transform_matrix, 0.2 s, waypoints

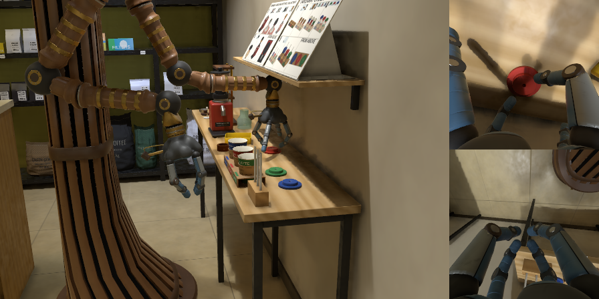R 257 -399 69, 20 -19 -96, 71 71 1, 25, tips 0 -22 179, 23 0 179, 0 23 179, -23 0 179. L 686 199 33, 0 0 -100, -87 50 0, 60, tips 0 40 171, 146 0 158, 0 -40 170, -146 0 157. Base. Camera 149 -1730 578, 16 95 -27, 99 -17 -2
right matrix: -0.678 0.706 0.204 0.257 0.681 0.708 -0.186 -0.399 -0.276 0.013 -0.961 0.069; gripper: 0.025; thumb: 0.000 -0.022 0.179; index: 0.023 0.000 0.179; middle: 0.000 0.023 0.179; ring: -0.023 0.000 0.179
left matrix: -0.500 -0.866 0.003 0.686 -0.866 0.500 0.001 0.199 -0.002 -0.002 -1.000 0.033; gripper: 0.060; thumb: 0.000 0.040 0.171; index: 0.146 0.000 0.158; middle: 0.000 -0.040 0.170; ring: -0.146 0.000 0.157
base: 0.000 0.000 0.000

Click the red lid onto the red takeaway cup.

right matrix: -0.678 0.706 0.204 0.257 0.681 0.708 -0.187 -0.399 -0.276 0.012 -0.961 0.069; gripper: 0.026; index: 0.024 0.000 0.179; middle: 0.000 0.024 0.179
left matrix: -0.500 -0.866 0.002 0.686 -0.866 0.500 0.001 0.198 -0.002 -0.001 -1.000 0.028
